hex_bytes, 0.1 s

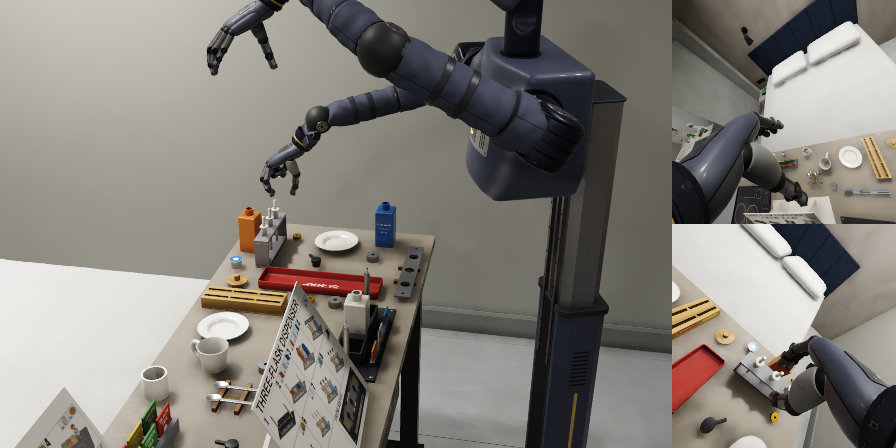R -164 976 2162, 0 100 -1, -100 0 7, 40, tips 15 19 124, 24 74 126, 6 75 126, -10 40 66, -22 39 60. L -196 505 1738, 0 100 0, 99 0 14, 96, tips 15 12 123, 21 -106 124, 4 -106 125, -13 -107 122, -28 -104 102. Base. Camera 1183, -1 45 89, 100 2 0

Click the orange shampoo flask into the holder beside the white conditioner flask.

7AD8D185B7F97F8A1695D800800800800800800800800800800800800800800800800800800800800800000800800800800800800800800800800800800800800800800800800
